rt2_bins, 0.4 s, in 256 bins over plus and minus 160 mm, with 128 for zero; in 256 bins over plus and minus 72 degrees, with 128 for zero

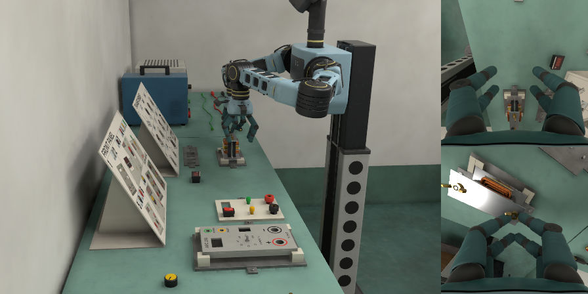R 347 -49 111, 0 0 -100, 47 -88 0, 10, tips 18 -12 131, 19 14 132, -19 6 127, -19 -6 128. L 363 236 161, 0 0 -100, 100 -1 0, 55, tips 19 36 131, 19 -35 131, -19 -35 131, -19 36 131. Base. Camera 581 1778 635, -9 -95 -31, -100 10 1

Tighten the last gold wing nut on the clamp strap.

0 128 129 128 128 128 119 255 128 128 128 128 128 128 128 128 128 128 128 128 128 128 128 128 128 128 127 128 128 128 128 128 128 128 128 128 128 128 128 128 128 128
